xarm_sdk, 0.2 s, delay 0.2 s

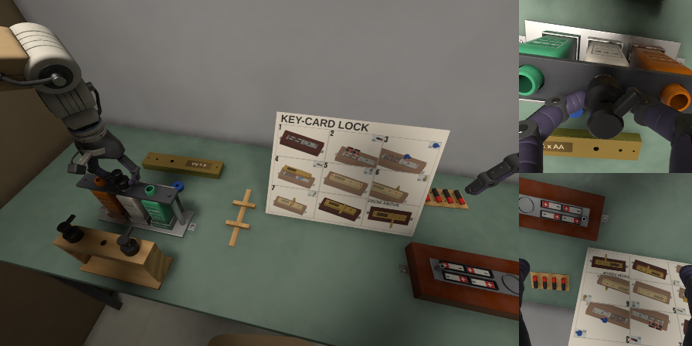R 310 -357 374, 0 0 -100, 0 100 0, 126, tips 0 -74 146, 0 74 147. L 451 362 174, -1 2 -100, -2 100 2, 26, tips 0 21 146, 0 -21 146. Base. Head 3 49. Camera 94 4 633, 66 3 -75, 5 -100 0
right.set_servo_cartesian([309.8, -356.8, 374.1, 180.0, -0.1, 179.9])
right.set_gripper_position(850)
right.move_thumb(0.0, -74.4, 146.1)
right.move_index(0.0, 73.6, 146.7)
left.set_servo_cartesian([451.3, 361.7, 174.3, 178.9, -0.3, -179.1])
left.set_gripper_position(173)
left.move_thumb(0.0, 20.8, 145.5)
left.move_index(0.0, -21.5, 146.0)
base.move(0.0, 0.0, 0.0)
head.move(2.9, 48.8)

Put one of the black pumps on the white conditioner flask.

right.set_servo_cartesian([309.6, -356.9, 374.2, 179.9, -0.1, 179.9])
left.set_servo_cartesian([450.9, 359.4, 173.7, 178.6, 0.1, -231.6])
left.set_gripper_position(73)
left.move_thumb(0.0, -2.1, 135.6)
left.move_index(0.0, 12.4, 130.0)
base.move(0.0, -0.1, 0.0)
